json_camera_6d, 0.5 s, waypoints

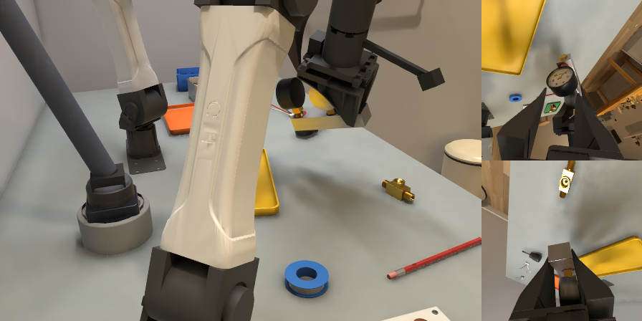R 182 -74 695, -3 68 73, -52 61 -59, 32. L 70 -141 718, 51 85 14, 83 -53 16, 49. Camera 351, -4 -91 -41
{"right": {"position": [0.182, -0.074, 0.695], "rotation": [0.853, 0.401, -0.335, -0.521, 0.613, -0.594], "gripper": 0.032}, "left": {"position": [0.070, -0.141, 0.718], "rotation": [-0.207, -0.034, 0.978, 0.834, -0.529, 0.158], "gripper": 0.049}}

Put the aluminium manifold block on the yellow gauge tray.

{"right": {"position": [0.182, -0.074, 0.695], "rotation": [0.853, 0.403, -0.332, -0.521, 0.613, -0.594], "gripper": 0.022}, "left": {"position": [0.071, -0.140, 0.720], "rotation": [-0.695, 0.557, 0.455, 0.098, -0.553, 0.827], "gripper": 0.049}}
